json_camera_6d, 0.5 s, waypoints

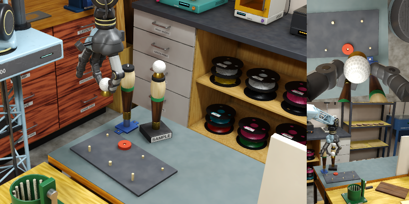R -144 -61 1394, -4 88 47, -64 -38 66, 37, tips 0 -32 176, 30 100 174, 0 28 178, -30 105 172. Base. Camera 1760, 4 -87 -49
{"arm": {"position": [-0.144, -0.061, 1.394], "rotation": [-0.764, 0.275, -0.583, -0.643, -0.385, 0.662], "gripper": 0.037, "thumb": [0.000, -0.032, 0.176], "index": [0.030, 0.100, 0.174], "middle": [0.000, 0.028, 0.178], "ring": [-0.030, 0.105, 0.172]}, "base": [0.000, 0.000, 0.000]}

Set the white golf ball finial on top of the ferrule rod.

{"arm": {"position": [-0.097, -0.161, 1.452], "rotation": [-0.404, 0.417, -0.814, -0.914, -0.222, 0.340], "gripper": 0.023, "thumb": [0.000, -0.019, 0.172], "index": [0.030, 0.096, 0.176], "middle": [0.000, 0.007, 0.171], "ring": [-0.030, 0.109, 0.170]}, "base": [0.000, 0.000, 0.000]}
